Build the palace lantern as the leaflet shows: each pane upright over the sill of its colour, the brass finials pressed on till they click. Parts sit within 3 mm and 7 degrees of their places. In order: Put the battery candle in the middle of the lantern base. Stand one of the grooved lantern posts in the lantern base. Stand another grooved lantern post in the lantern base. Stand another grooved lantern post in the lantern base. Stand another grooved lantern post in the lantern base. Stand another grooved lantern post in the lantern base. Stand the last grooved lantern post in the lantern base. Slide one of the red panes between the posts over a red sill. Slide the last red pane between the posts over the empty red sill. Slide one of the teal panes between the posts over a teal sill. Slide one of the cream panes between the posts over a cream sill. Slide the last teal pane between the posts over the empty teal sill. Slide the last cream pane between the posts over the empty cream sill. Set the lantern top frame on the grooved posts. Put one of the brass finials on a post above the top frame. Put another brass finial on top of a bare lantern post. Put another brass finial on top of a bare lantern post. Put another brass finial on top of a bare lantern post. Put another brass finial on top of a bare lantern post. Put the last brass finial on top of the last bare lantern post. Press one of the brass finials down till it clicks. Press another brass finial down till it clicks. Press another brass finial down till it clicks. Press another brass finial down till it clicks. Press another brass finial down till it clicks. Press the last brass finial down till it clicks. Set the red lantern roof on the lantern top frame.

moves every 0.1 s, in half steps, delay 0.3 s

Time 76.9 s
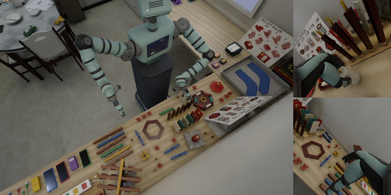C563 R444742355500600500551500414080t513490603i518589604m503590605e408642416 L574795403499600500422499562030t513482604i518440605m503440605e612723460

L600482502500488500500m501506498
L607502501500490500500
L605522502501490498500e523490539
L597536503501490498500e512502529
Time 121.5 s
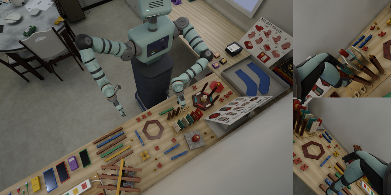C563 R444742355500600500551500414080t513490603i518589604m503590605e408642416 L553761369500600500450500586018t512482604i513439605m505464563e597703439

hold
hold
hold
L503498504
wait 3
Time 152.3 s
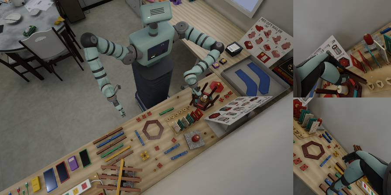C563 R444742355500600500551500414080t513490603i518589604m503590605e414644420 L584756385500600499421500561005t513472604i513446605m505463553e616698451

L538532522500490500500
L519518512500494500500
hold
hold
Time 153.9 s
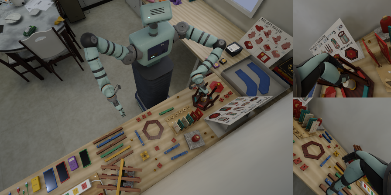C563 R444742355500600500551500414080t513490603i518589604m503590605e414644420 L600768394501600498416501554005t513472604i513446605m505463553e625704464

L499508502
L499508502
L501508503
L501504503
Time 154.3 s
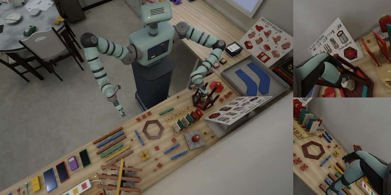C563 R444742355500600500551500414080t513490603i518589604m503590605e414644420 L600770394501600498416502554005t513472604i513446605m505463553e625706464

L501500503
hold
hold
hold
hold
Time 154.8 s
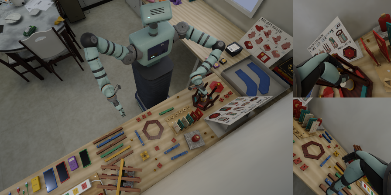C563 R444742355500600500551500414080t513490603i518589604m503590605e414644420 L600772394501600498416502554005t512472604i513446605m505463553e625707464

hold
Lt500494499i501506499
Lt501500500i500501500
Lt500501500i500499500
Lt500501500i500499500
Lt500502500i500498500
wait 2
Lt500503500m500501503
Lt500503500m500500505
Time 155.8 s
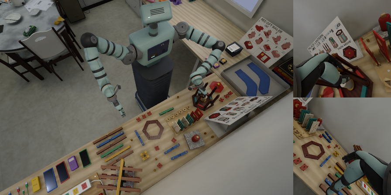C563 R444742355500600500551500414080t513490603i518589604m503590605e414644420 L600772394501600498416502554009t512475604i513444605m505463553e625707464

Lt500503500i500499500m500500505
Lm500500502
Lm500500502
Lm500500502
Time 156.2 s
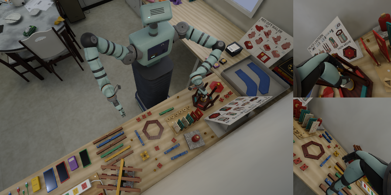C563 R444742355500600500551500414080t513490603i518589604m503590605e414644420 L600772394501600498416502554012t512478604i513443605m506463557e625707464

hold
Lm500500502
L501488503
L501472503m500500502
L501452503
L498434504m500500502
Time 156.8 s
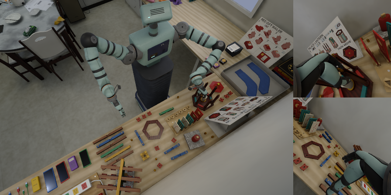C563 R444742355500600500551500414080t513490603i518589604m503590605e414644420 L600772394501600498416502554014t512479604i513442605m506463560e625707464

L498434504
L501446503
L501464503
hold
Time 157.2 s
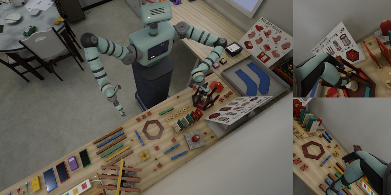C563 R444742355500600500551500414080t513490603i518589604m503590605e414644420 L600761394501600498416502554014t512479604i513442605m506464562e625701465

hold
hold
hold
hold
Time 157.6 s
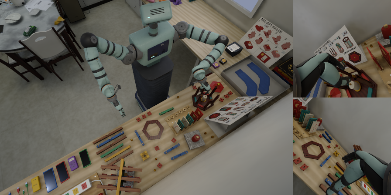C563 R444742355500600500551500414080t513490603i518589604m503590605e414644420 L600755394501600498416502554014t512479604i513442605m506464563e626696465

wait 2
L499496502
R501502503
R501510503e505510496 L501496503e503504499
R499516502e508516497 L501496503e504508500
R501520503e507522499 Le505510498
R501522503e507526499 Le505510498
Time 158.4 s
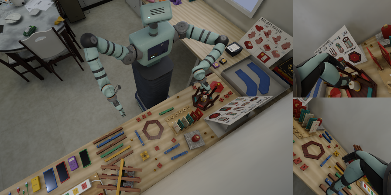C563 R444743355500600500551500414080t513490603i518589604m503590605e414645420 L600755394501600498416502554014t512479604i513442605m506464563e626697465

R501528503e507532499 L501494503e505512498
R501532503e507534499 Le505512498
R501534503e507536499 Le506514496
R501536503e503540499 Le506516496
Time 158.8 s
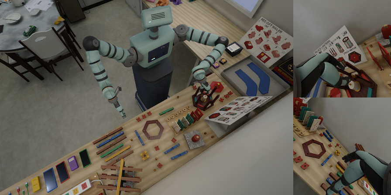C563 R444749355500600500551500414080t513490603i518589604m503590605e415649419 L600755394501600498416502554014t512479604i513442605m506464563e627699465

R501538503e497544501 Le506516496
R498536504e496544503 Le506516496
R498536504e499544502 Le506516496
R501534503e501542503 Le505516496
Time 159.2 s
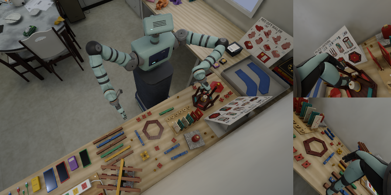C563 R444758355500600500551500414080t513490603i518589604m503590605e415658419 L600755394501600498416502554014t512479604i513442605m506464563e628702465

R501530503e502542505 Le505516496
R501528503e496540507 L501498503e505516496
R500524504e492540507 Le504514497
R500518504e487536509 Le502512496
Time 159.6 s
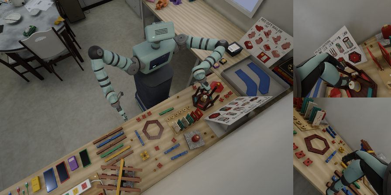C563 R444767355500600500551500414080t513490603i518589604m503590605e415667420 L600754394501600498416502554014t512479604i513442605m506464563e630705464

R498512504e481536511 L498498504e502510496
R498508504e462548517 L499500502
Re469534511
hold
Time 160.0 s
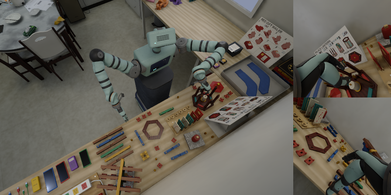C563 R444772355500600500551500414080t513490603i518589604m503590605e413676423 L600754394501600498416502554014t512479604i513442605m506464563e630708463

hold
hold
R499498502 Li500499500
Lt500505501i500494501m499500504
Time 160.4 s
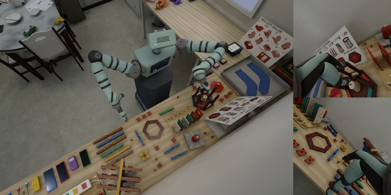C563 R444773355500600500551500414080t513490603i518589604m503590605e407683426 L600754394501600498416502554014t512479604i513442605m506464563e630709463

Lt500514502i500484502m499495521
Lt500524500i503477500m498474537
Lt501526498i502478498m500455536
Lt501519497i502485497m502455521
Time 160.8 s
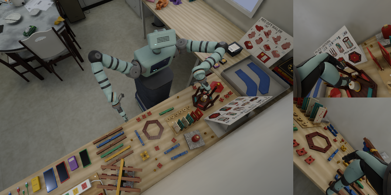C563 R444773355500600500551500414080t513490603i518589604m503590605e407683426 L600755394501600498416502554018t512481605i513438606m505464565e630709463

Li502492498m499473505
Lm499485500
hold
hold
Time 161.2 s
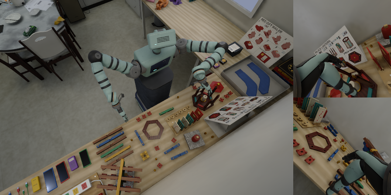C563 R444773355500600500551500414080t513490603i518589604m503590605e407683426 L600755394501600498416502554079t513508604i516413605m505421606e630709463

hold
hold
L499498497500510500500t500497501i500503501m500501500
L498498490500520500500t500488502i500511502m500506500
L498496486500528500500t500483501i500516501m500512500
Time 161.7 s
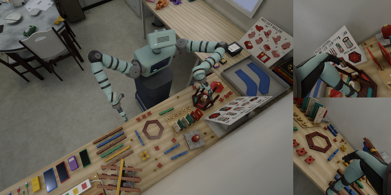C563 R444773355500600500551500414080t513490603i518589604m503590605e407683426 L600755394501600498416502554081t513510603i517411604m504411605e630709463

L498496481500534500500m500512500
L497498479500536500500t500489500i500510500m500512500
L495498479500538500500t500489500i500511500m500512500
L495498479500538500500t500486500i500512500m500512500
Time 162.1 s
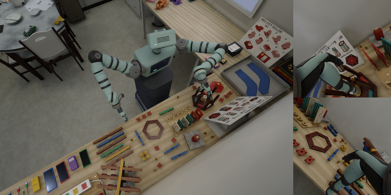C563 R444773355500600500551500414080t513490603i518589604m503590605e407683426 L599754390501600498429502570059t513495605i517426605m504421605e632714464

L497498479500536500500t500488500i500511500m500512500
L497500479499536502500t500491500i500506500m500512500
L497500480499538502500t500497500i500506500m500505500
L497500480500538500500i500502500m500503500
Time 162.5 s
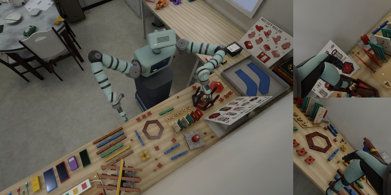C563 R444773355500600500551500414080t513490603i518589604m503590605e407683426 L598754386501600499449501586035t513483605i517437606m504434606e633719464

L497502480498538499500t500496499i500505499m500502499
L497504480498536499500t500499500i500501500m500503500
L497506480500536500500t500497499i500503499m500502499
L496508482500538500500t500501500i500499500m500501500
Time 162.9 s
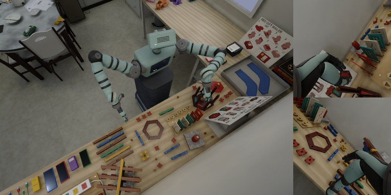C563 R444773355500600500551500414080t513490603i518589604m503590605e407683426 L598755380500600499476501597023t513478605i517443606m504442606e634725464

L497510485500538500500
L497510485500538500500
L498514486500536500500
L497514487500536500500
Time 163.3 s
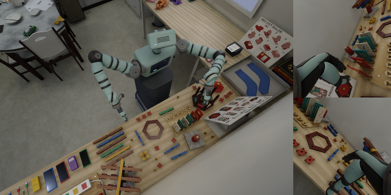C563 R444773355500600500551500414080t513490603i518589604m503590605e407683426 L597757376500600499504501600019t513476604i517445605m504444605e634730462

L497514487500538500500
L496514487498538499500
L497518487498536499500
L499518488500536500500
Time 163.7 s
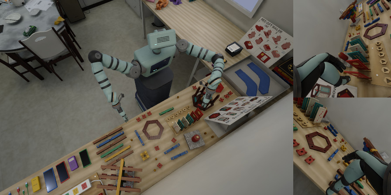C563 R444773355500600500551500414080t513490603i518589604m503590605e407683426 L596761372499600500532500595020t513477604i517444605m504444605e632735459

L497516487501538498500
L497516487501538498500
L497516487500536500500
L497516489500536500500
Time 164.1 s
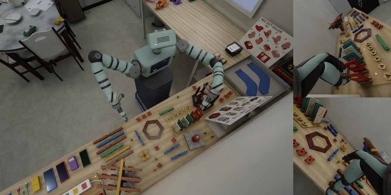C563 R444773355500600500551500414080t513490603i518589604m503590605e407683426 L595766368500600500561500579020t513477604i517444605m504444605e628741453

L498514490498536499500
L497512492498530499500
L498508495500520500500
L501502498501510498500
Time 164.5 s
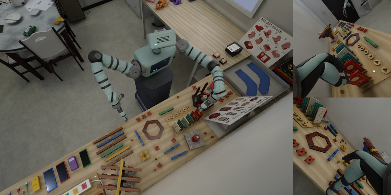C563 R444773355500600500551500414080t513490603i518589604m503590605e407683426 L595769365500600501579500561020t513477604i517444605m504444605e625743448

hold
L500498504
hold
hold
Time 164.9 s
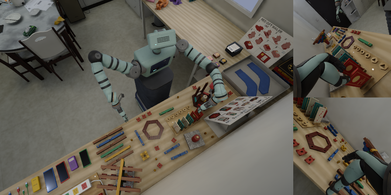C563 R444773355500600500551500414080t513490603i518589604m503590605e407683426 L595771364500600501586499550020t513477604i517444605m504444605e621744443

hold
hold
L501496503
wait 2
L503514504
L504532505
L504544505499500502500
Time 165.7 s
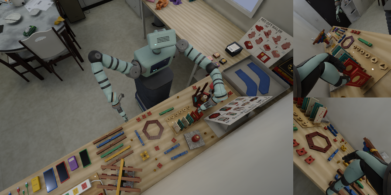C563 R444773355500600500551500414080t513490603i518589604m503590605e407683426 L595771364501600501586499550020t513477604i517444605m504444605e621744443

L503546504
L500538504
L498526504
L499512502
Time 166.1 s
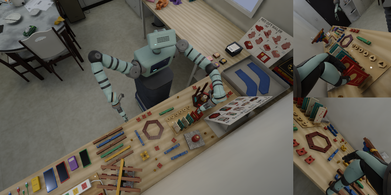C563 R444773355500600500551500414080t513490603i518589604m503590605e407683426 L595778364500600501586500550020t513477604i517444605m504444605e621748444

hold
hold
Lt500498500i500502500m500502500
Lt500496500i500504500m500505500
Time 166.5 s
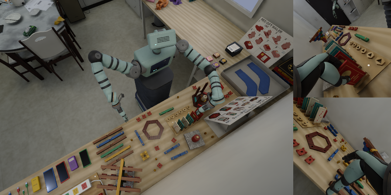C563 R444773355500600500551500414080t513490603i518589604m503590605e407683426 L595785364500600500586500550020t513477604i517444605m504444605e620751445

Li500504500
Lt500496500i500504500m500505500
Lt500497500i500504500m500505500
Lt500497500i500505500m500505500
Lt500497500i500505500m500505500
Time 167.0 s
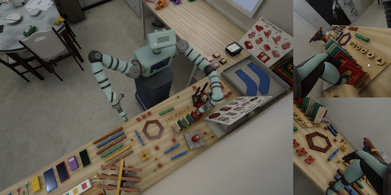C563 R444773355500600500551500414080t513490603i518589604m503590605e407683426 L595785364500600500586500550014t513474604i517448605m504448605e620751445

Lt500496500i500505500m500505500
Li500505500m500505500
Lt499500500i500502500m500501500
Lt501483493i499510495m500505497
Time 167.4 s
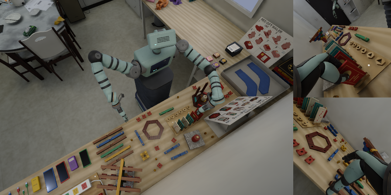C563 R444773355500600500551500414080t513490603i518589604m503590605e407683426 L595785364500600500586500550005t513471604i517453605m504454605e620751445

Lt504467482i499520488m500510493
Lt507459471i498526482m501514490
Lt507461473
Lt507460472i498526483m503515491
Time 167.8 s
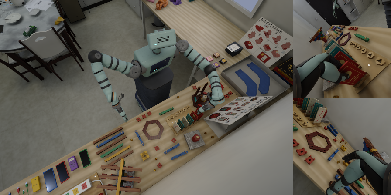C563 R444773355500600500551500414080t513490603i518589604m503590605e407683426 L595784364500600500586500550000t513469604i517457605m504456606e620751445

Lt507461472
hold
L500492504
L500472504
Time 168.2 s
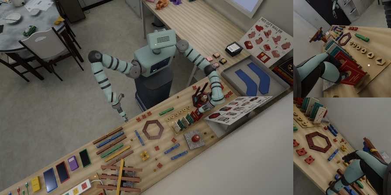C563 R444773355500600500551500414080t513490603i518589604m503590605e407683426 L595785364500600500586500550000t513467604i518458604m503457604e620751445

L502446505
L507420513498494499500
L510402521497488501500
L513396527496486503500
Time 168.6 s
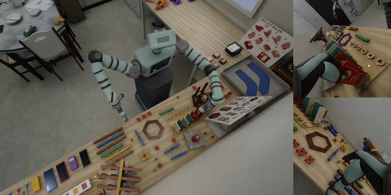C563 R444773355500600500551500414080t513490603i518589604m503590605e407683426 L595782364500600500586500550000t513467603i518457605m503457605e620750445

L515398532496486503500
L517400533497484501500
L517398533497484501500
L516398535496486503500
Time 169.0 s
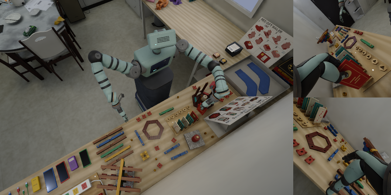C563 R444773355500600500551500414080t513490603i518589604m503590605e407683426 L597762367500600498582501557000t513466603i518457605m503457605e625740448

L517402538496486503500
L524414550496484500500
L533432566496484500500
L542458580496484503500
